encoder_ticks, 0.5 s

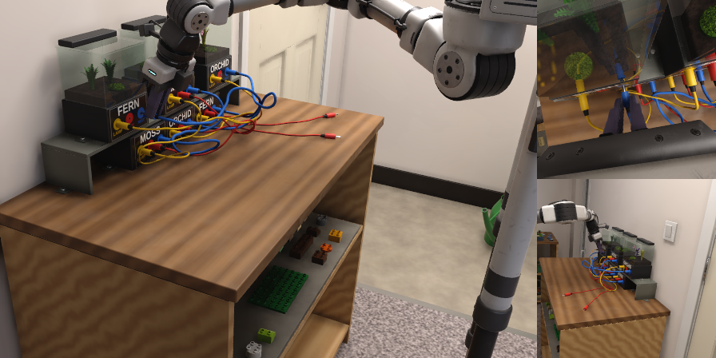R joints 37 105 -94 102 82 -74 69, 816 120 130, 40 -1 -92, -2 -100 1, 12. Torso joints 600. Camera 166 1032 525, 35 -83 -44, -91 -42 5
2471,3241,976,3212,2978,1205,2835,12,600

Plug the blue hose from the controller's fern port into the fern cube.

2463,3237,974,3192,2966,1213,2827,0,600
